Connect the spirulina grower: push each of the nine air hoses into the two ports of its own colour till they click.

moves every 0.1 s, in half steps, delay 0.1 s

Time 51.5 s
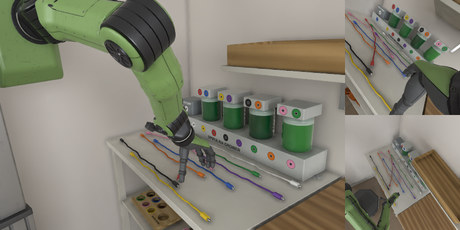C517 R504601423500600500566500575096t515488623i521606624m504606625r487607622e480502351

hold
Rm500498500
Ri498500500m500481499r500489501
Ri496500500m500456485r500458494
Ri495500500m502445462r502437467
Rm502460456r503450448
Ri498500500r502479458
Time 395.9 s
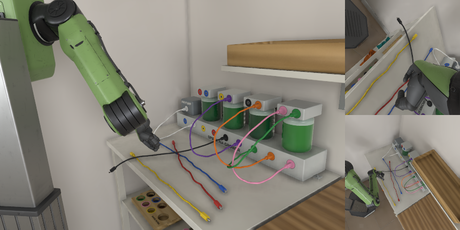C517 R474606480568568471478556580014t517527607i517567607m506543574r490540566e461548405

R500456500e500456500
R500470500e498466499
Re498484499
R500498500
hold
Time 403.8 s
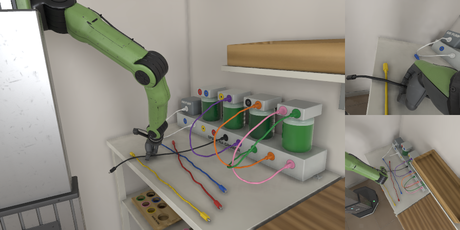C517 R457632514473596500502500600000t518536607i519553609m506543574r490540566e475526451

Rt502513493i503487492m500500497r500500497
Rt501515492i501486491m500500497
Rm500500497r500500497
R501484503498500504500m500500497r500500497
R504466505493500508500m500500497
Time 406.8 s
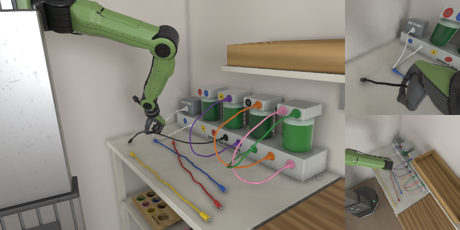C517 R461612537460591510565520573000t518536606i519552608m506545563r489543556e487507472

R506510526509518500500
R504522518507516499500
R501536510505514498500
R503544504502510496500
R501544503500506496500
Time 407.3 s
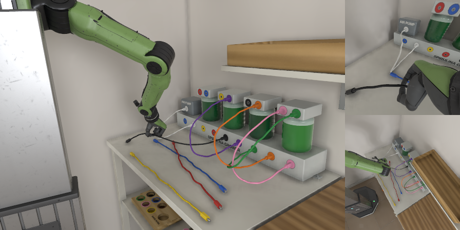C517 R462618542463590521575516564000t518536606i519552608m506545563r489543556e481519466

R500544500498504495500
R498544499497500494500
R499544497496498491500
R500540496494496490500
R499526497497496494500
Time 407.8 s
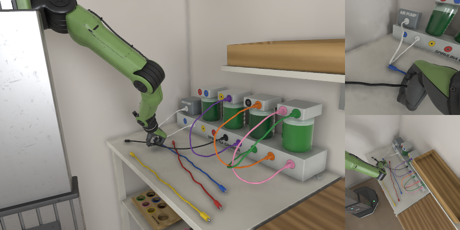C517 R462630541468593519576513563000t518536606i519552608m506545563r489543556e471533462

Rt500507497i501493496
Rt500502499i500500498m500500502r501500502
Rt499491503i498514501m500497504r501498506
Rt498483502i497524500m500499509r501497507
Rt498483502i497525500m500500506r500499506
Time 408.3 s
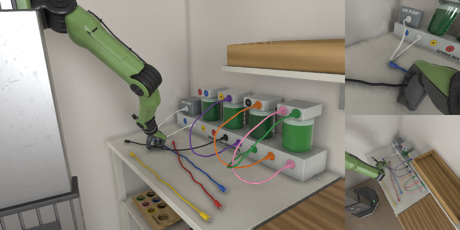C517 R462632541470594517575512564004t517531607i519558607m506543566r490541559e469536462

Rt498488500i497521500m500501506r500500505
Rt499495499i498515500m500500504
R502504496i499511501m500500503
Rt501500499
Ri499506502
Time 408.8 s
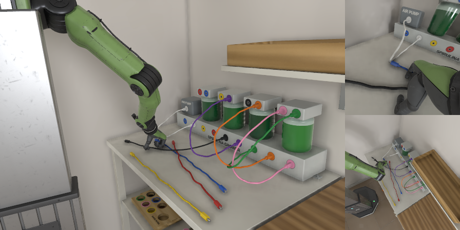C517 R462632541470594518575512564031t515516607i516581605m506543574r490541566e469536462

Ri499505503
R502496496i499504503
R504486497i499503504
R505466498
R504442500i500496500
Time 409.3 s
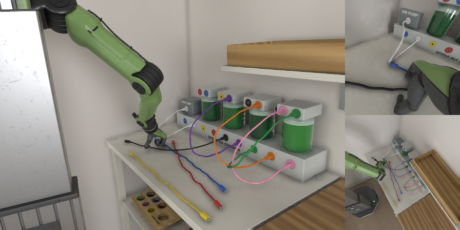C517 R463630541470594518576512564032t516517607i515585609m506544574r490541566e470535462

R499436497500500500500i501494499
R491446495
R491470495
R496490498i500499499
hold
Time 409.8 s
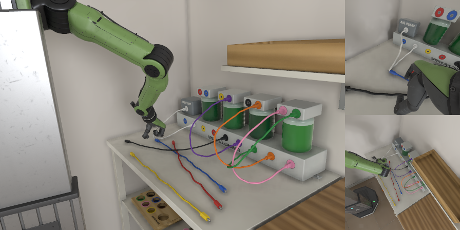C517 R462618541470594518576512564029t516517607i516579608m506544574r490541566e480522465

Ri500499500
hold
hold
R498500499
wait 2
R479506497500496500500t500502500i500497500
R454510500500492500500t500505500i500495500
R431512506501486503500t501506500i501495500
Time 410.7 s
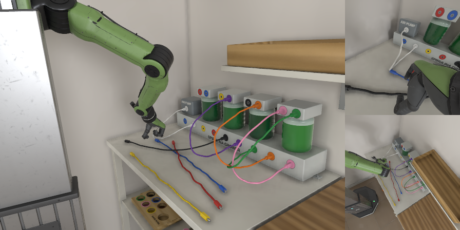C517 R461618541470594517575512565028t516517607i516577608m506544574r490541566e479523464

R416512509501484503500i501495500
R406508513504482502500i500495500
R405504517504482502500i500496500
R408500518505482503500
R414496520505484503500t500503500
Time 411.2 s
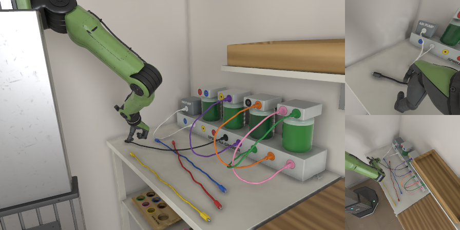C517 R439621543466593514565512575018t517523607i517569608m506544574r490541566e468537459

R432494516504486502500t499501499i500498499
R449494511504490502500t500505498i501493498m500500498r500500498
R472496505t500501499i500498499m500500499r500499500
Rt501506498i501495498m500500498r500500499
Rt500499501i499504501m500500501r500500501
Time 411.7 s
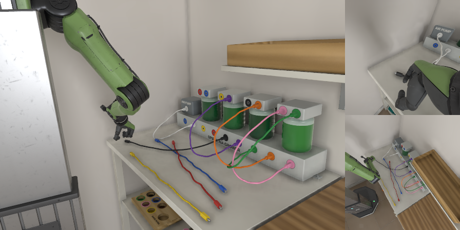C517 R423619547463592513556511582012t517527605i518564606m506543573r490540565e458546458

Rt500499501
hold
Rm500500501
B500500496
B500500484
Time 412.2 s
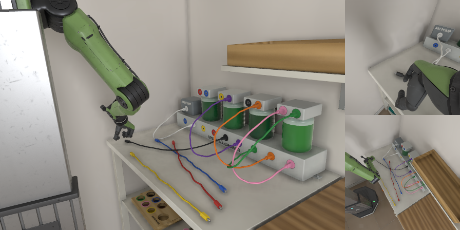C517 R423619547463592513556511582014t517527606i517568607m506543574r490540566e458546458

R500500500 B500500467
B500500450
B500500439
R503500497 B500500433
B500500433
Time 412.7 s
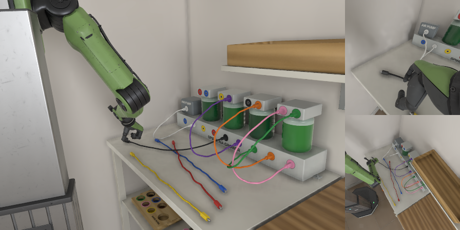C517 R437619540465592518566511574014t517527606i517568607m506543574r490540566e460546447

B500500438
B500500448
R498498502 B500500462
B500500479
R497500504
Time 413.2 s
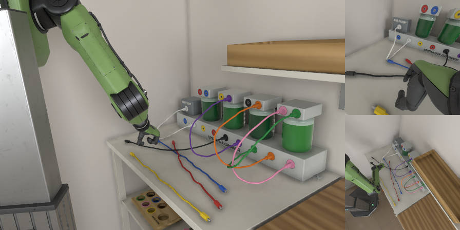C517 R457619524469592525580511558014t517527606i517568607m506543574r490540566e460546428

hold
hold
hold
hold
R486508516502496500500
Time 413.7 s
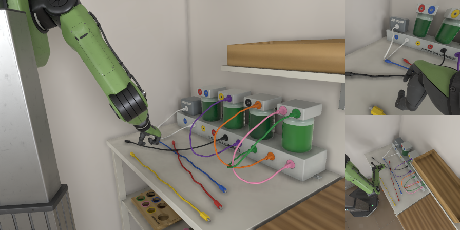C517 R458619523470592526581511558014t517527606i517568607m506543574r490540566e460546427

R469516536504492499500
R451518558506488499500
R443514573506486499500
R436506580508484499500
R436498582510484497500
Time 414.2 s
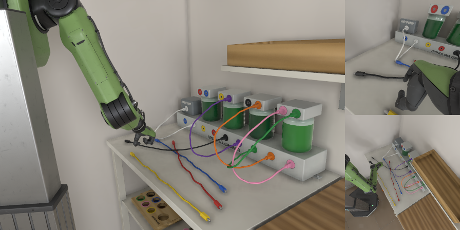C517 R449623534468591527576508564014t517527606i517568607m506543574r490540566e449554435

R438494580510484497500
R443490575510484497500
R453488562510486497500
R463490543506490499500
R480494523
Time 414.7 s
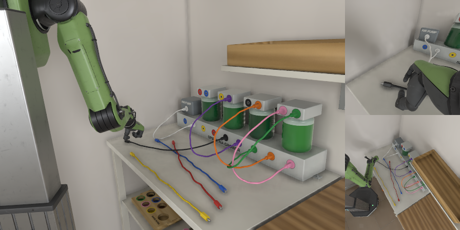C517 R434621555466589530566500575014t517527606i517568607m506543574r490540566e435561449

R493498507502498500500
hold
R500500498
hold
hold
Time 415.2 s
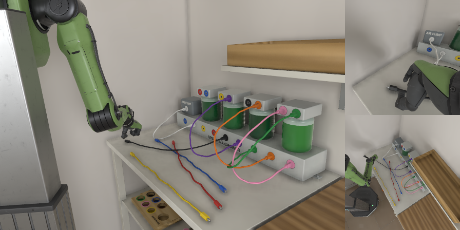C517 R431620558465589531564499576014t517527606i517568607m506543574r490540566e433562451

hold
R502500500
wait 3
R491516517498498500500
R485534532496496497500
R483548536496494497500
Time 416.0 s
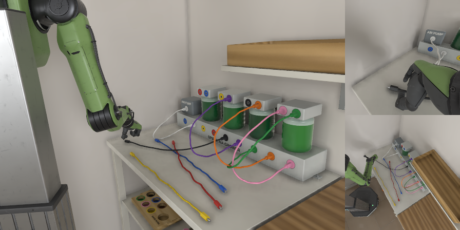C517 R430623560465589530564499577014t517527606i517568607m506543574r490540566e433562453

R486550526
R492538513498498500500
R497520504t500504500i500496500
R500508500t500505500
Ri500495500
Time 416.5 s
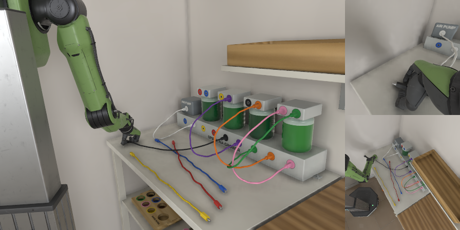C517 R428632564465590527562500579011t517528606i517566608m506543574r490540566e428563463

R500502500i500495500
Ri500495500
Rt500502500i500495500
Rt500497500i501495500
Rt500499500i500499500
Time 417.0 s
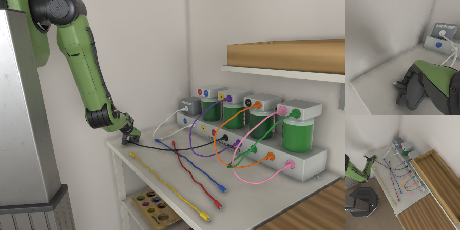C517 R428632564465590527562500579005t517532606i518559608m506543574r490540566e428563463

Rt501506497i501494496m500500498r500500499
Rt501515494i502488493m500500497r500500497
Rt502518491i503484490m500500497
R500500500t501512495i502489494m500500497r500500497
Rt501508497i502492496m500500497r500500497
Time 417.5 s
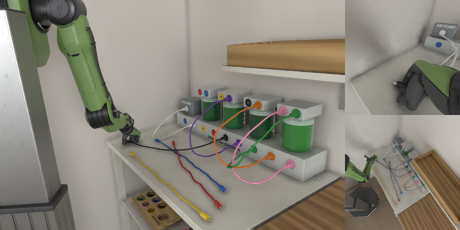C517 R428633564465590527562500579001t518534605i519557607m506543571r490540563e428563463

R500498500m500500497
R502488500t501510495i502489494m500500497r500500497
R504476501m500500497
R515460496500502498500t501510495m500500497r500501497
R530450488501504496500m500500497
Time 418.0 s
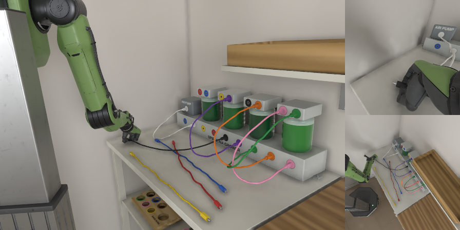C517 R429629564466590527562500578001t518534605i518558608m507544566r490541559e429563462

R550446479501504494500
R565446471499506492500m500501498r500501499
R570446466499508492500
R570444462499508492500
R567444455497508492500r499501499
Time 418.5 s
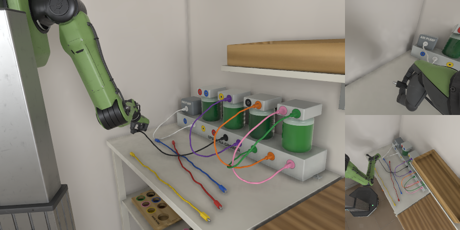C517 R444615557473592529566496575001t518534605i518558608m507544563r490542556e441560453

R562444450497508492500t501511495i503487492
R557450442495512493500t501514493i503485490
R552456435491516495500t502517491i504483488
R549466428486520496500t502519489i504481486
R546476422484526498500t503521487i505479484
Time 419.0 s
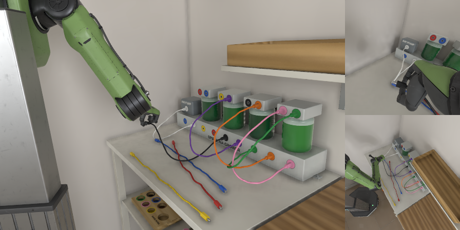C517 R460601542482595526574495567001t518535605i519557608m507545563r489543556e461549440

R546484418484530498500t503523485i505477482
R546488418482532495500i505477483
R550488420483534493500
R552488421483536490500
R556488421486536488500
